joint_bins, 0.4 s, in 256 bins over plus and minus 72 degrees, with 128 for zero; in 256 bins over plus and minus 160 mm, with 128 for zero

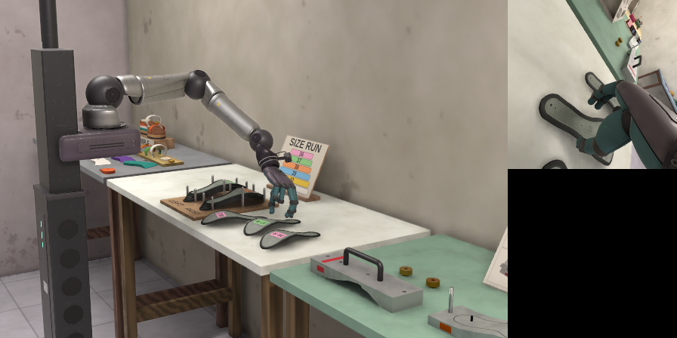R joints -9 89 -63 86 56 25 21, 471 -379 47, -22 -10 -97, 20 -98 6, 59, tips 15 10 125, 24 84 126, 6 84 126, -10 40 66, -21 39 59. Torso joints 781. Base. Camera -619 -2057 601, 50 84 -21, 86 -51 0

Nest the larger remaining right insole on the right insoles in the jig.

129 132 129 126 129 127 131 157 128 128 128 128 128 128 128 128 128 128 128 128 128 128 128 128 128 128 128
